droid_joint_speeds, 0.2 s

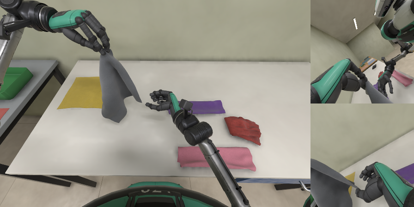R joints -12 12 -24 125 12 -31 71, 429 17 963, 33 89 -32, 94 -35 0, 32, tips 15 23 124, 21 70 125, 4 70 125, -13 71 122, -28 73 109. L joints 51 42 -22 87 129 -91 -61, 452 152 1160, -11 -64 -76, 13 75 -65, 0, tips 11 -42 124, 21 -45 124, 9 -53 127, -12 -47 122, -27 -49 109. Torso joints 310. Base. Head 0 49. Camera 104 0 1359, 61 0 -79, 0 -100 0

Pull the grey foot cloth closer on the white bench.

[-0.24, -0.49, -0.12, -0.06, -0.92, 0.11, 0.37, 0.67, 0.000, 0.000, 0.000, 0.000, 0.000, 0.000, 0.000, 0.000, 0.000, 0.000, 0.000, 0.000, 0.000, 0.000, 0.000, 0.00, 0.00, 0.00, 0.00, 0.00, 0.00, 0.00, 1.00, 0.000, 0.000, 0.000, 0.000, 0.000, 0.000, 0.000, 0.000, 0.000, 0.000, 0.000, 0.000, 0.000, 0.000, 0.000, 0.001, 0.000, 0.000, 0.00, 0.00, 0.00]
